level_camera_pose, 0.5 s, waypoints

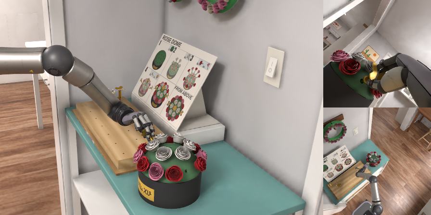R -22 532 1035, 50 55 -67, 24 -83 -50, 6, tips 12 27 104, 20 48 105, 5 45 105, -8 36 47. Base. Camera 1503, 1 39 92, 100 -3 0
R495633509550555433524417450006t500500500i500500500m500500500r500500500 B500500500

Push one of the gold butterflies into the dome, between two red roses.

R496635506550555433524417450000t502512496i498493497m500497499
